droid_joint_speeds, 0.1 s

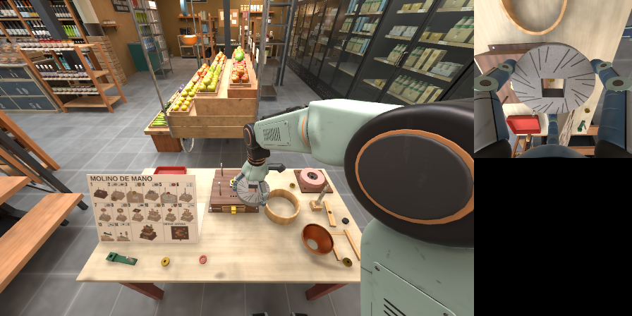R joints -18 16 99 -4 57 -127, 445 146 217, 0 0 -100, -84 54 0, 123, tips 0 -69 148, 60 35 148, -60 35 148. Torso joints 222. Base. Head 0 41. Camera 60 210 717, 75 0 -66, 0 -100 0

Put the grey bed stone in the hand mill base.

[-0.08, 0.51, -0.86, 0.05, 0.29, -0.05, 0.24, 0.000, 0.000, 0.000, 0.000, 0.000, 0.000, 0.010, 0.000, 0.000, 0.000, 0.000, 0.000, 0.00, 0.00, 0.00]
